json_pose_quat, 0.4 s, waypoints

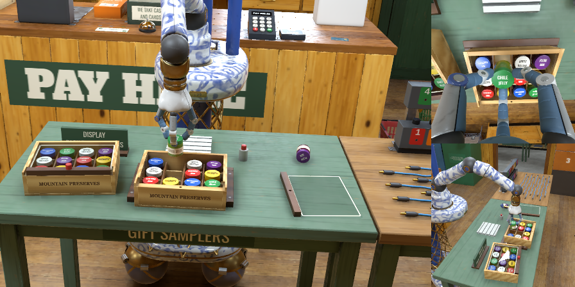R 624 -4 134, -5 1 -100, 52 85 -2, 37, tips 0 -27 146, 23 13 146, -23 13 146. Base. Camera 1962 109 760, -90 0 -43, -2 100 4
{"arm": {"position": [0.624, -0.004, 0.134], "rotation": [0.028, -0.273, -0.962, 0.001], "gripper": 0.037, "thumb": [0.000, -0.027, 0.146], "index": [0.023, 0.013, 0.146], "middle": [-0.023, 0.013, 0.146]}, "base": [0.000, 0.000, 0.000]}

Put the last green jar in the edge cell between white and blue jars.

{"arm": {"position": [0.623, -0.005, 0.101], "gripper": 0.023, "thumb": [0.000, -0.017, 0.142], "index": [0.008, 0.006, 0.140], "middle": [-0.008, 0.005, 0.139]}}
